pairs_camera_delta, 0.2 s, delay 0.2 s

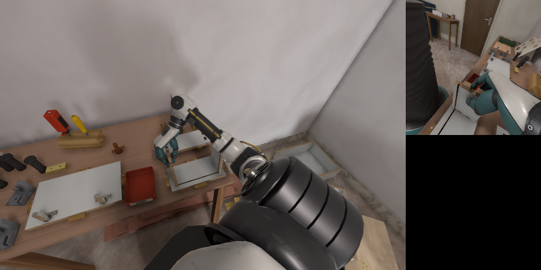R -129 101 674, 12 89 43, -88 30 -37, 5, tips 19 37 123, 26 58 125, 2 54 124, -13 52 121, -28 53 110. Base. Head -49 48. Camera 723, 0 -67 -75

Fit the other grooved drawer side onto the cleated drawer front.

position x=+5 y=+16 z=+15 rotation rx=-0.1 ry=+0.4 rz=-0.3 grip=-5 thumb thumb_x=+3 thumb_y=+39 thumb_z=-22 index index_x=-6 index_y=-22 index_z=-10 middle middle_x=+3 middle_y=-11 middle_z=-5 ring ring_x=+1 ring_y=-4 ring_z=-2 little little_x=+0 little_y=+0 little_z=+0
